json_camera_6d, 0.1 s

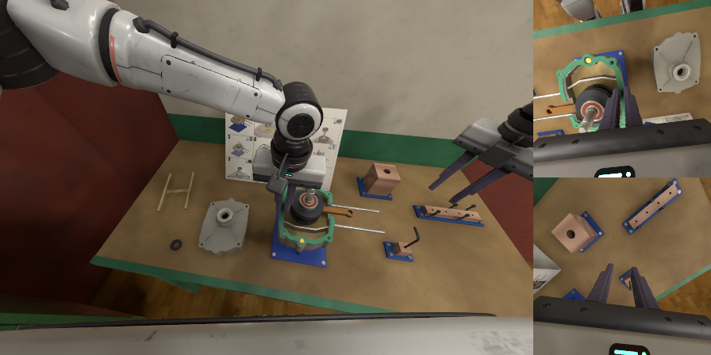R 442 34 438, 0 64 77, 56 64 -53, 36. L 41 72 447, 0 63 78, -99 -13 11, 9. Base. Camera 549, 0 -63 -77
{"right": {"position": [0.442, 0.034, 0.438], "rotation": [0.827, -0.432, 0.360, 0.562, 0.638, -0.526], "gripper": 0.036}, "left": {"position": [0.041, 0.072, 0.447], "rotation": [-0.172, 0.765, -0.621, -0.985, -0.134, 0.108], "gripper": 0.009}, "base": [0.000, 0.000, 0.000]}

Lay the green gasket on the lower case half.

{"right": {"position": [0.442, 0.034, 0.438], "rotation": [0.827, -0.432, 0.360, 0.562, 0.638, -0.526], "gripper": 0.036}, "left": {"position": [0.041, 0.078, 0.454], "rotation": [-0.173, 0.765, -0.620, -0.985, -0.134, 0.108], "gripper": 0.007}, "base": [0.000, 0.000, 0.000]}
